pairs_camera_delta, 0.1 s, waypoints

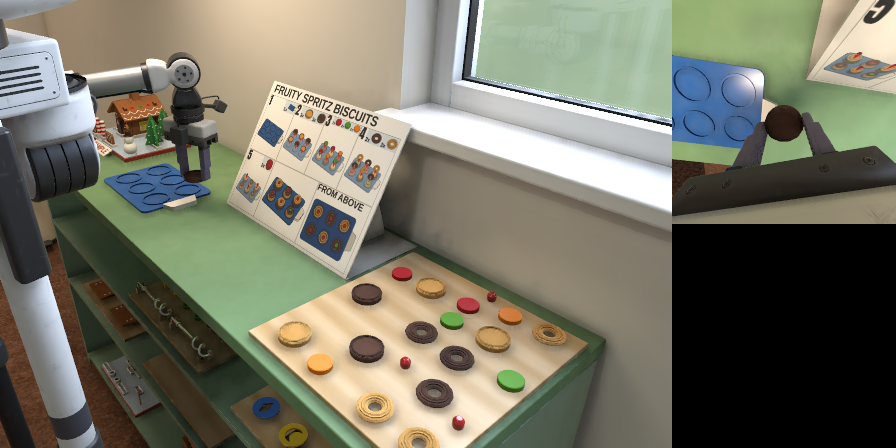R -315 -116 1241, -1 89 46, 88 22 -41, 50. Camera 560, 0 -89 -46

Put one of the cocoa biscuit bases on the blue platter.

position x=-36 y=-18 z=+36 rotation rx=+0.2 ry=-0.6 rz=-0.2 grip=-2
